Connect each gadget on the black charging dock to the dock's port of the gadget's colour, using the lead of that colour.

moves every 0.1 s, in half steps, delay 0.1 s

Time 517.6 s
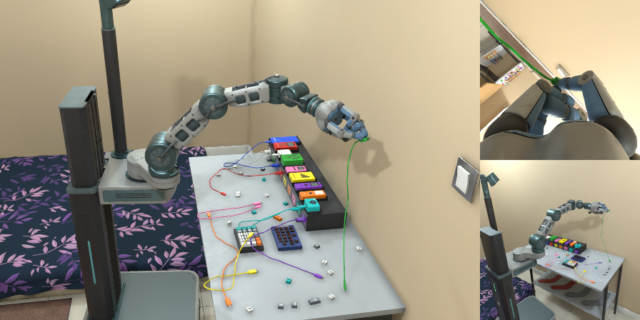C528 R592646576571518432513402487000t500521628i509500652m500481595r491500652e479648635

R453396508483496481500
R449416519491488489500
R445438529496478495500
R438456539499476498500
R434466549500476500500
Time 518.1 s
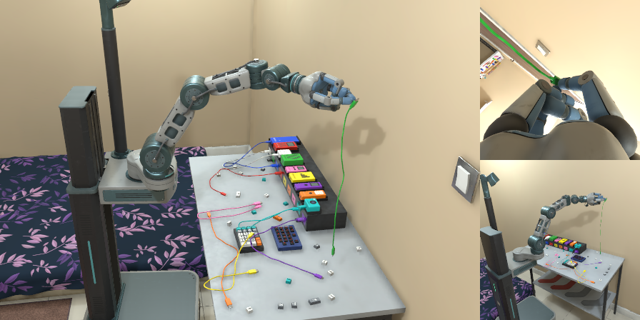C528 R579623581579503439503400498000t500521628i509500652m500481595r491500652e459639633

R434474567501476502500
R432480579501476502500
R433484590501480502500
R439488598501484502500
R445494606501486502500
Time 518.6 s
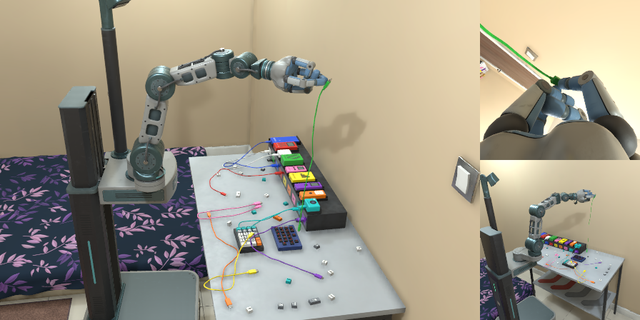C528 R561617601590503456503400499000t500521628i509500652m500481595r491500652e434633633

R450500608501486502500
R457502609501486502500
R463502613501484502500
R469502617501480502500e485500496
R474500617501476502500
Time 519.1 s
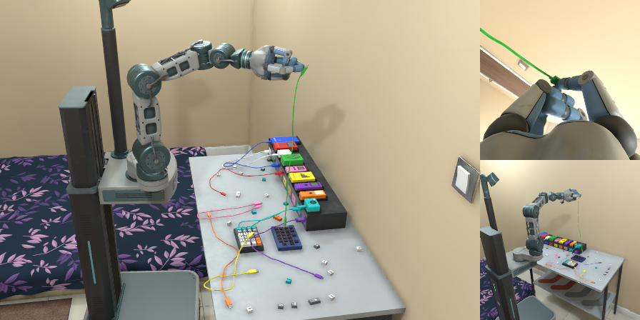C528 R549617630595503469503400499000t500521628i509500652m500481595r491500652e425632631

R476500616500474500500
R484502621500472500500
R489504621501472502500
R486504620501472502500
R490506619500472500500
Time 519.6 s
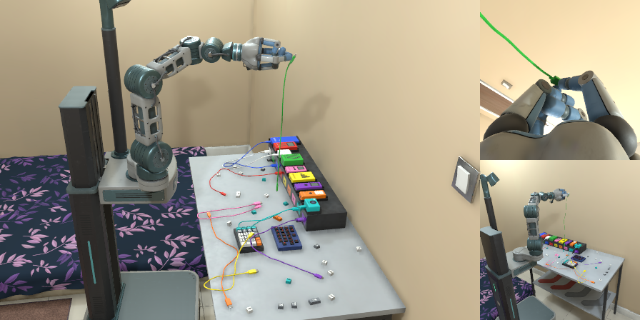C528 R544617662600504492504400500000t500521628i509500652m500481595r491500652e427632631

R494510617500472500500e515500513
R493512611500472500500e511500515
R491512603500472500500
R492514594500472500500
R494516584500472500500
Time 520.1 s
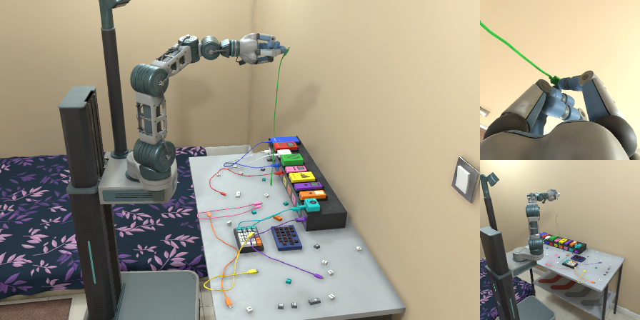C528 R542620693598504518504400501000t500521628i509500652m500481595r491500652e431632634

R492516574502474499500
R488516567500478500500
R489526558500486500500
R491534552500492500500
R491542544
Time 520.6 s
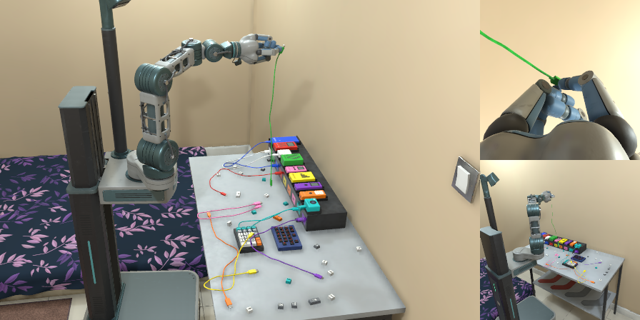C528 R539625711594504535504400501000t500521628i509500652m500481595r491500652e434632637

R491544535
R494544527
R496540521e516500510
R499526512e515498504
hold
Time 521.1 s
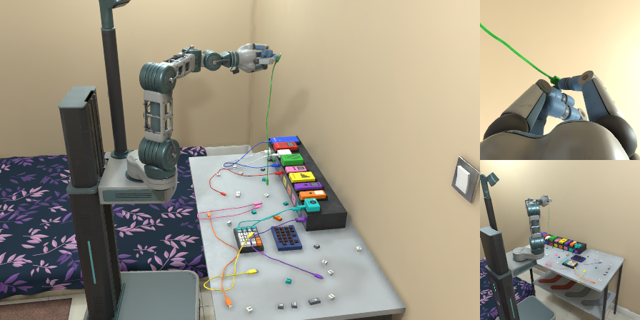C528 R537636719593504536504400501000t500521628i509500652m500481595r491500652e437632640

hold
hold
R500500500
R497506499499500503500
R495516498498500505500
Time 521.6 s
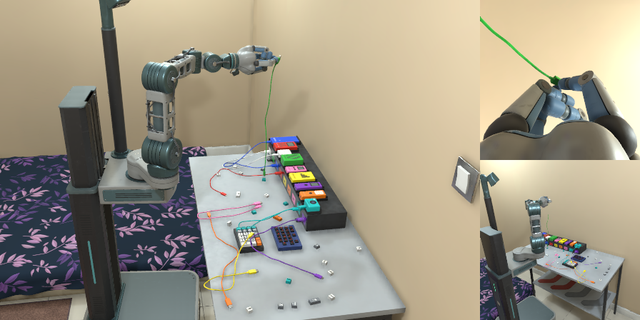C528 R537637719593504536504400501000t500521628i509500652m500481595r491500652e437632640

R492526497497500508500
R489530496498500510500
R488528497498500510500
R488528497495500509500e507500492
R488532499494500511500
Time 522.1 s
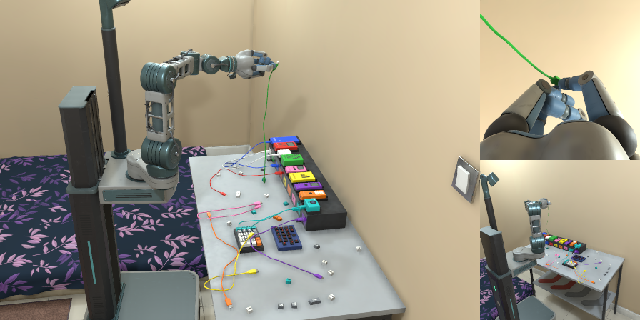C528 R535643718593511536510401503000t500521628i509500652m500481595r491500652e437632639

R486542498492500517500
R478548499492500521500
R475552498493500523500e509500496
R476554500491500524500e512500497
R475556503491500524500
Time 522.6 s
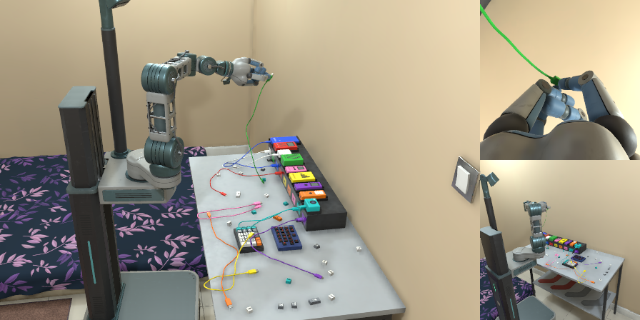C528 R529656718589529535527404510000t500521628i509500652m500481595r491500652e439632637

R468558506490502526500
R460568509486504533500e520500520
R455576512486506537500e525500526
R449580514486506542500
R447580515486506542500
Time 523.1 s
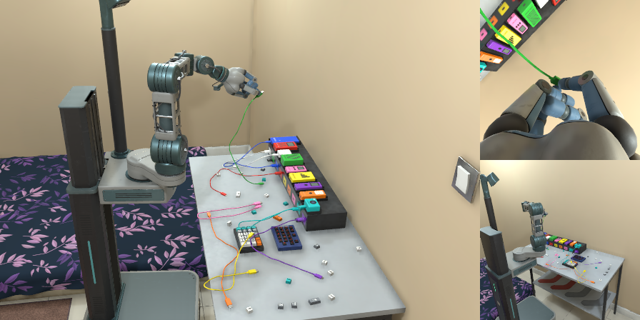C528 R519675720578556528553417518000t500521628i509500652m500481595r491500652e443632642

R447582515486506542500
R452586515487506543500
R456588515487506543500
R463590515488506541500
R469594514491506533500
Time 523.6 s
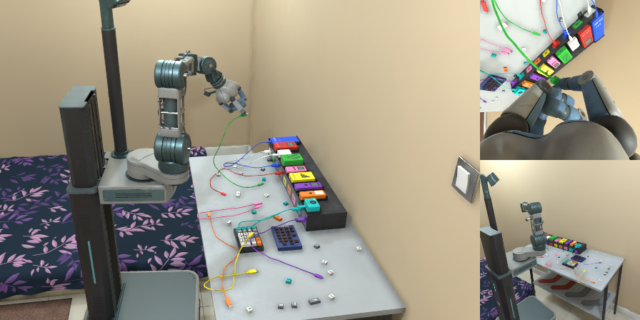C528 R505699723552584515581446523000t500521628i509500652m500481595r491500652e446632653

R477598513494506520500
R484602509499506507500
R492604510502506499500
R498604510504506494500
R506604508504506494500e507524554
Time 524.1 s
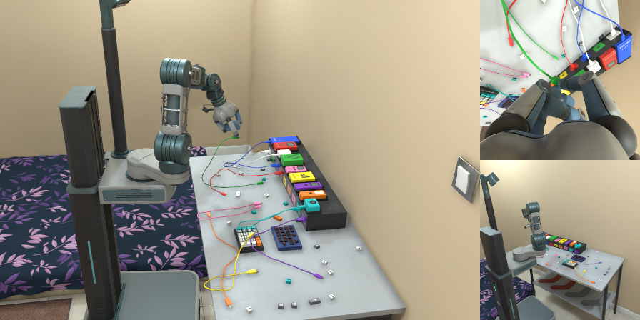C528 R500726726543590509588456519000t500521628i509500652m500481595r491500652e449635665

R512602508502506495500e510532561
R519600509501504493500
R529598511503502492500
R538594511503502492500
R544586509503500492500
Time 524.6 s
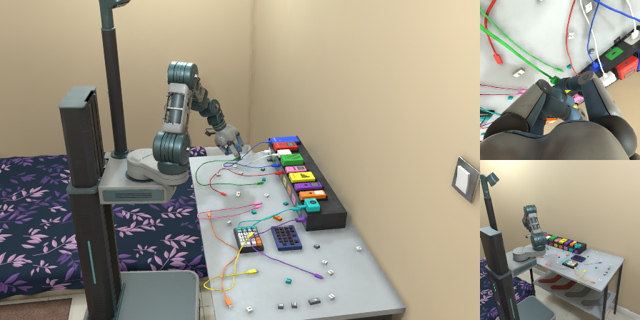C528 R505753729548587507586451515000t500521628i509500652m500481595r491500652e455645683

R544570509
R534550507502498495500
R521530504
R510512502
R504502500502500499500
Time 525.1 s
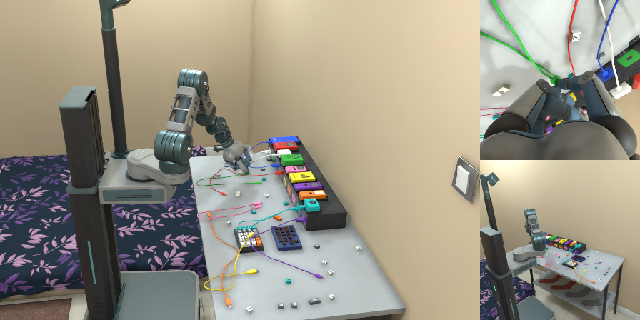C528 R514768730552585508584448515000t500521628i509500652m500481595r491500652e460653692

hold
R500500500
hold
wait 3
R515498495500502500500
R530496489501506502500
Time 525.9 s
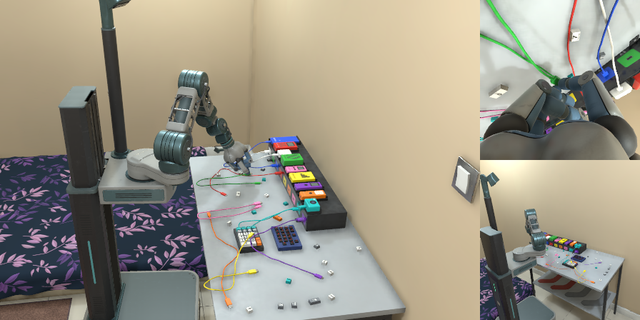C528 R514768730552585509584448514000t500521628i509500652m500481595r491500652e461654691

R542494486500508504500
R544494485500508504500
R538496487499506503500
R528498489499504503500
R515498493
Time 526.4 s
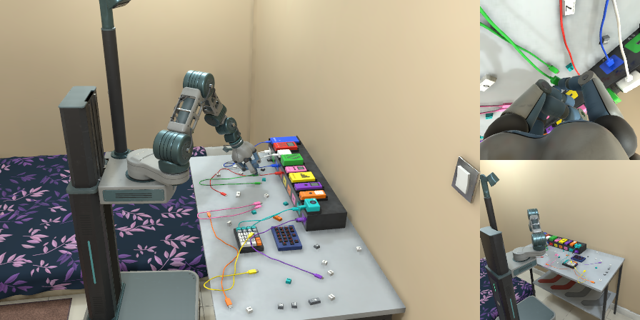C528 R524767727550587505586450509000t500521628i509500652m500481595r491500652e467654689

hold
hold
hold
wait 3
R500494504500502500500
R501490508500504500500
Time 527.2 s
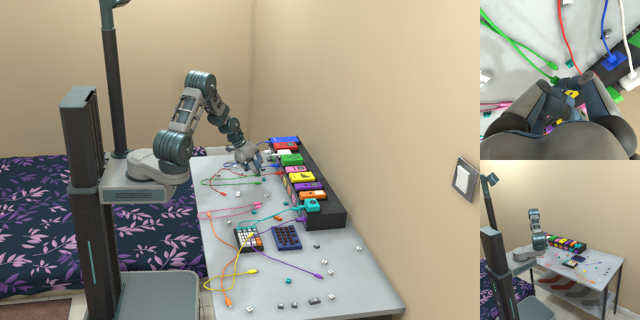C528 R525766726549587505587451508000t500521628i509500652m500481595r491500652e467654689

R501498506
R501512502
R500520500
R500522500e503518507
R500520500e502516505
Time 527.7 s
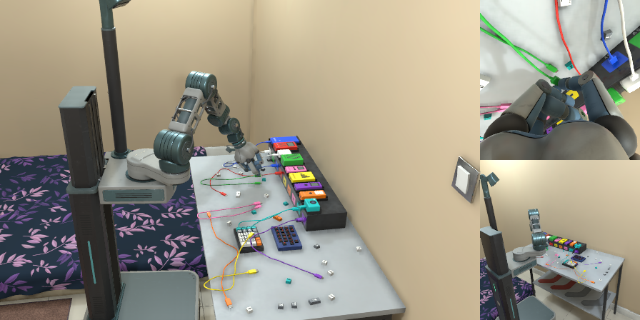C528 R526769727549587504587451507000t500521628i509500652m500481595r491500652e468656691

R500520500e502514505
R500520500
R500520500
R500518500
R500518500
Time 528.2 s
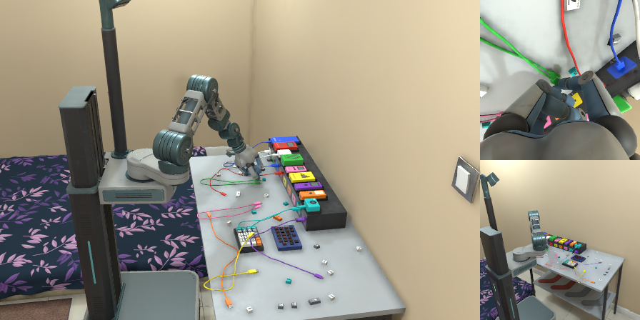C528 R526775727549587504587451507000t500521628i509500652m500481595r491500652e469659693

hold
hold
hold
hold
Ri503500499r496500499
Ri508500500r492500500
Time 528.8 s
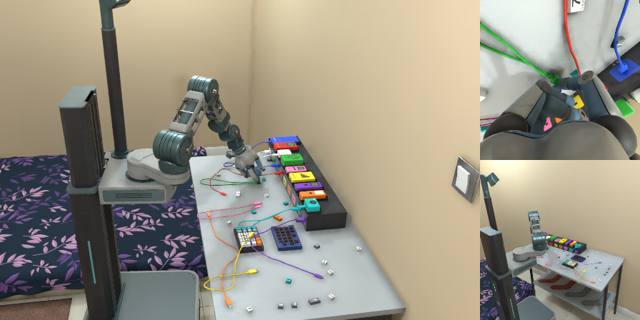C528 R526776727549587504587450507000t500521628i509500652m500481595r491500652e469660694

Ri508500500r492500500
Ri510500501r489500501
Ri508500504r493500504
Ri504500504r497500504
Ri500500503r502500503
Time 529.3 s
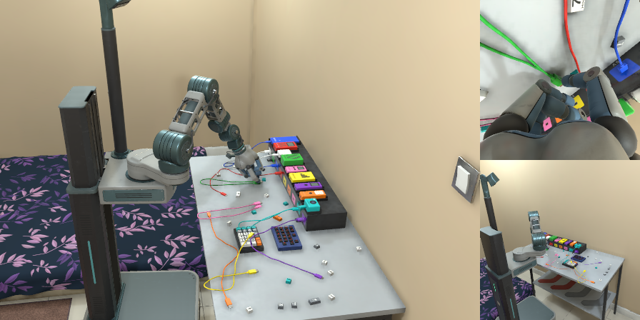C528 R526776727549587504587451507000t500521628i520500654m500481595r479500653e469660694

Ri500500503r502500503
Rr500500502
Rr499500502
hold
hold
R492506501501506497500
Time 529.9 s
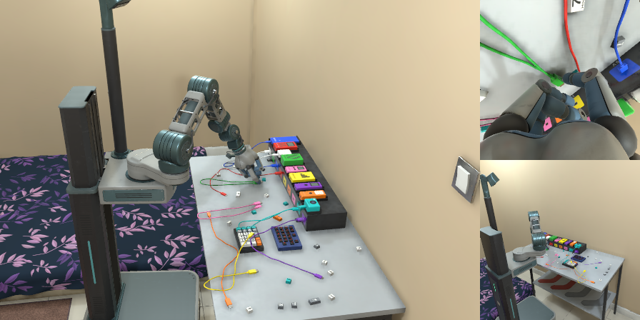C528 R526776727549587504587451507000t500521628i521500657m500481595r480500657e469660694

R484510503500514496500
R479510503499516494500
R483508501499514494500
R491506500500508496500
hold
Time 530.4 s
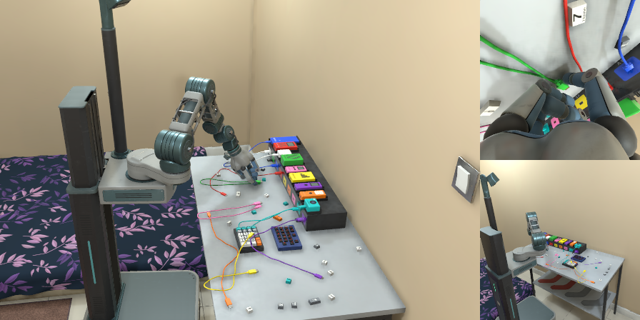C528 R522778727553585498585447497000t500521628i520500657m500481595r480500657e466663699

hold
hold
Ri492500500r508500500
hold
Ri492500500r509500500
Ri491500500r509500500
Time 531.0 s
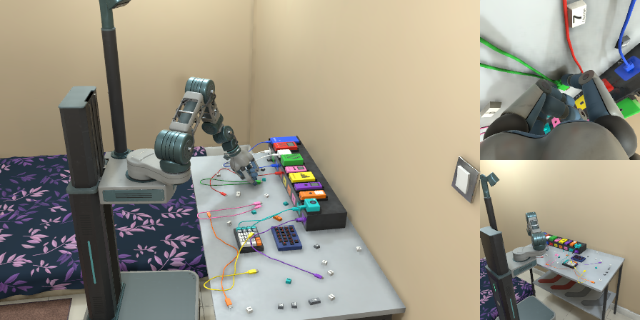C528 R522778727554584499584446497000t500521628i516500659m500481595r484500659e466663699

hold
Ri491500499r509500499
Ri487500496r514500496
Ri482500492r518500491
R500504500i481500490r519500490
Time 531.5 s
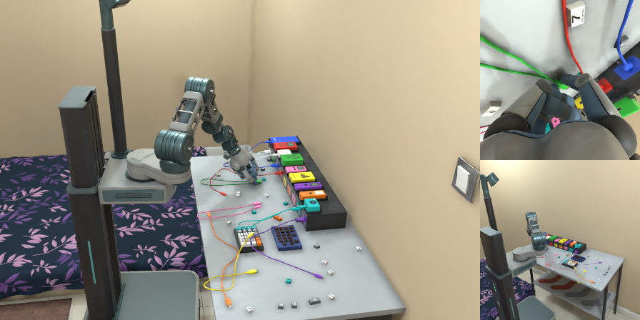C528 R522777727554584499584446497000t500521628i515500662m500481595r485500661e465663699

hold
hold
R500484500
R496464502
R489446505500494500500
R483436512500486500500
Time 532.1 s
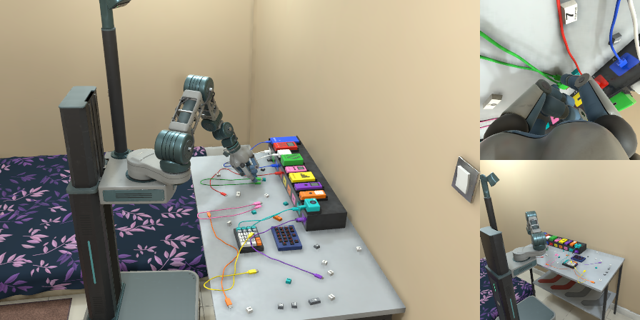C528 R521771728554584500584446499000t500521628i515500661m500481595r485500661e463658696

R479426516500482500500
R476424524498480501500
R473430538498482501500
R474440554500486500500
R474454569500492500500
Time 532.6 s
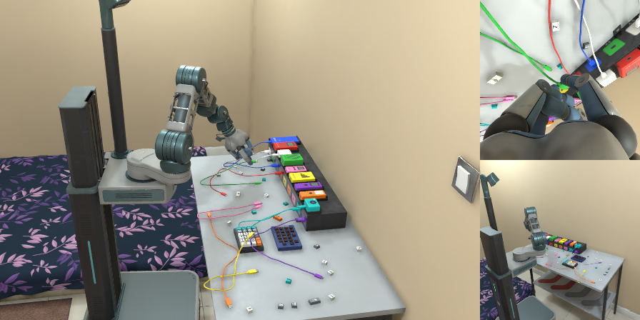C528 R514752737553585508584447512000t500521628i515500661m500481595r485500661e458647688

R476466579
R479476584
R482482583
R491492581
R503504575e506532557
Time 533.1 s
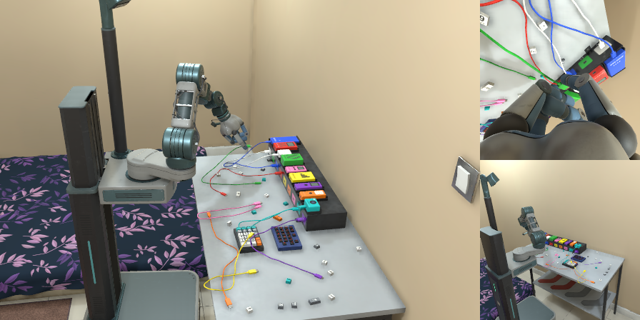C528 R509746758552585508584447514000t500521628i515500661m500481595r485500661e457649700

R519520562
R532534542
R540544530
R541546523
R538542516502498499500
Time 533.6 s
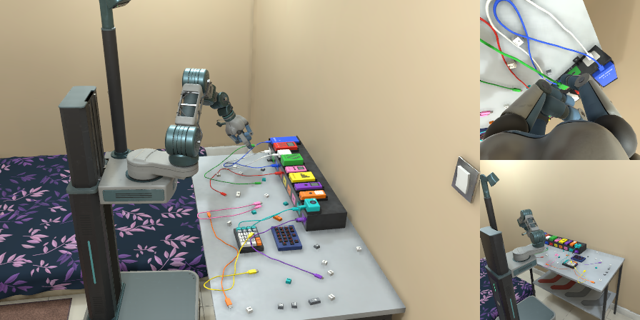C528 R517755770552585508584447514000t500521628i515500661m500481595r485500661e462659712

R532538512
R529536507
R527534506502498499500
R526536504500496500500
R525534506
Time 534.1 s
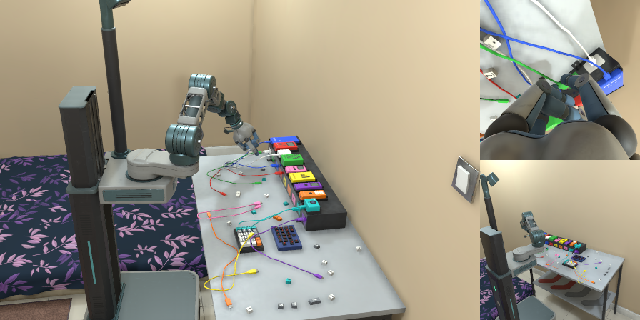C528 R525765772553585509583447515000t500521628i515500661m500481595r485500661e467666717

R524532505500498500500
R520526504
R512516501503498501500
hold
hold
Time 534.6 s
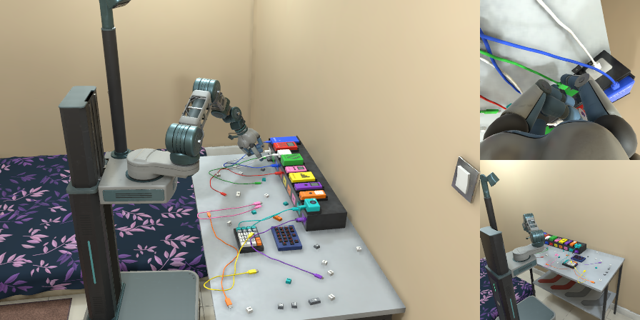C528 R529771773552585510583447516000t500521628i515500661m500481595r485500661e471670719

hold
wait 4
R509502500497500499500
R519504503496498500500
R522506505496498500500
R521504504496498500500
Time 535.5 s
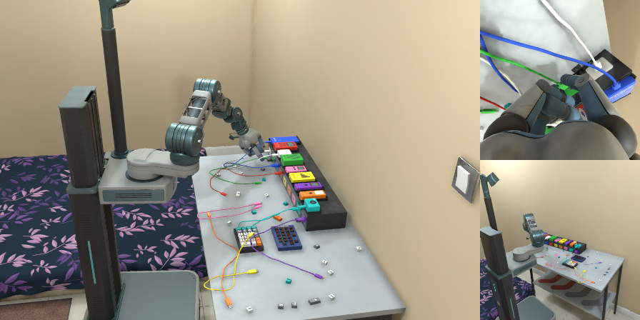C528 R532771773552585509583447517000t500521628i515500661m500481595r485500661e472671720

R519504503
R515502504497500499500
R512502503
R510500502
R509500500
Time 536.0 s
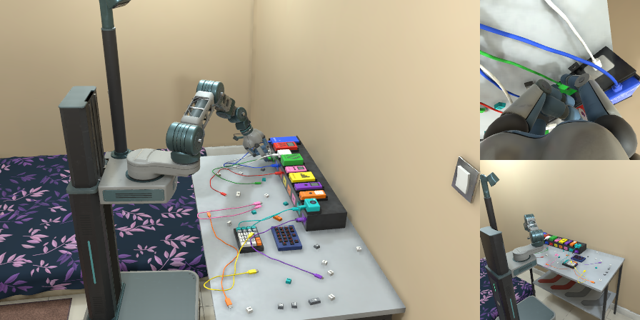C528 R536772774552585507583447519000t500521628i515500661m500481595r485500661e474673722

R507500501
hold
hold
hold
R502502499501500493500
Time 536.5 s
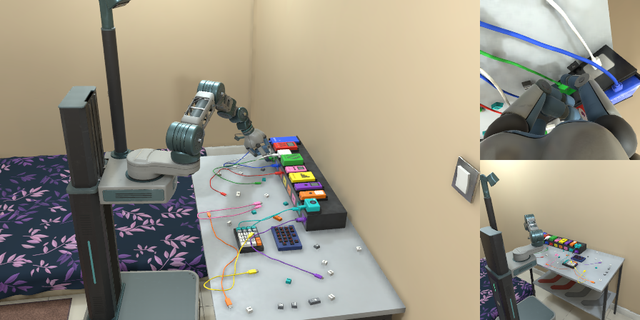C528 R537772774552585507583448519000t500521628i515500661m500481595r485500661e475673722

R502504499503500488500
R502504499502500490500
R504500500501500497500
R507494501499500512500
R510490502495500524500
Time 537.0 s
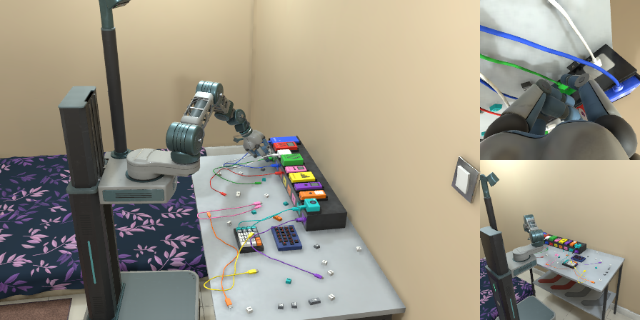C528 R537773774554584508582446519000t500521628i515500661m500481595r485500661e474674722

R509490500497500519500
hold
R504504498502500490500e491510500
R502508499504500479500
R502506499503500481500
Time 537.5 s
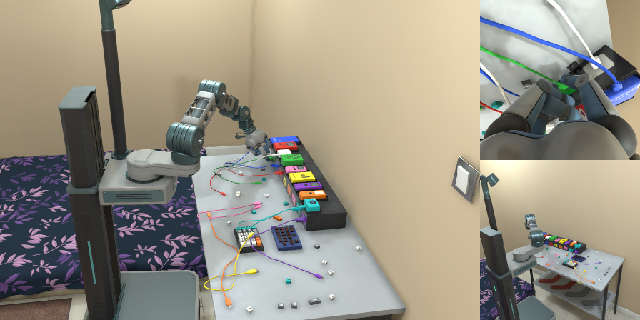C528 R537773774553585508582447520000t500521628i515500661m500481595r485500661e475674722

R504500500
hold
hold
R509496500500502509500
R511492500497502519500
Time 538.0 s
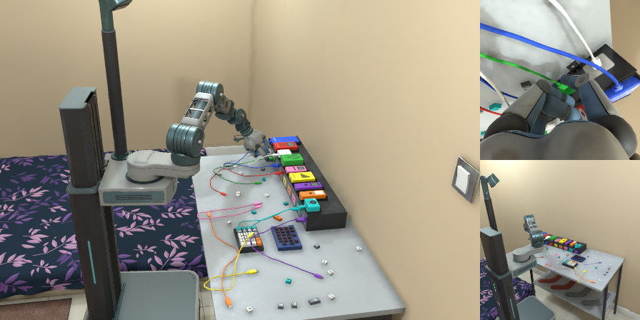C528 R537772774554584508582446519000t500521628i515500661m500481595r485500661e474674722

R511492500498500514500
hold
R506504499502500490500
R506508499504500480500
R506506499504500485500
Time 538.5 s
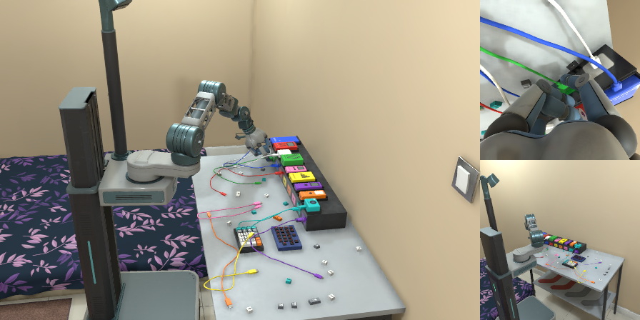C528 R537772775553584508582446520000t500521628i515500661m500481595r485500661e475674722

hold
R511498500499502503500
R512496501499502507500
R512496501499500507500
hold
